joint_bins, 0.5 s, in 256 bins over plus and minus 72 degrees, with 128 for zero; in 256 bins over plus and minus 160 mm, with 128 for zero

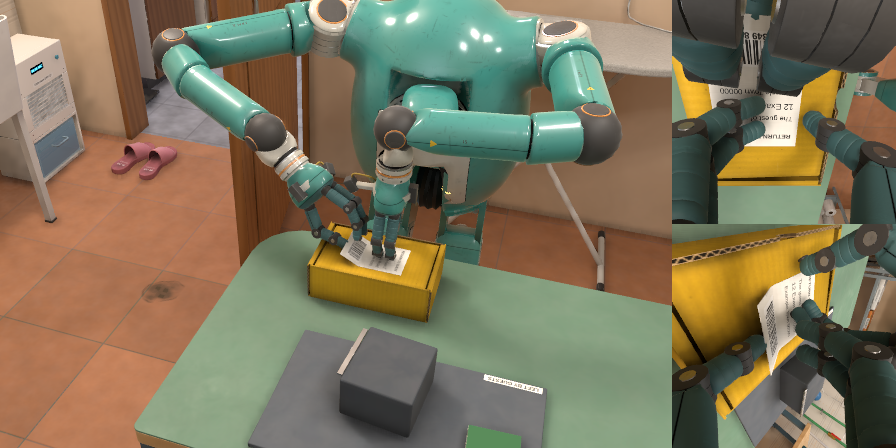R joints 73 72 -70 120 98 -29 -30, 443 -60 104, 22 76 -62, -1 63 77, 24, tips 0 -23 145, 12 18 147, -12 18 147. L joints 95 35 -73 96 92 -90 81, 423 5 90, -4 0 -100, -100 0 4, 31, tips 0 25 146, 12 -23 147, -12 -23 147. Torso joints 473. Base. Camera 1378 204 844, -77 -24 -59, -31 95 1

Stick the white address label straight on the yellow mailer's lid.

128 128 128 128 129 128 127 42 128 131 128 128 128 128 128 128 128 128 128 128 128 128 128 128 72 128 128 128 128 127 128 128 127 127 128 128 128 128
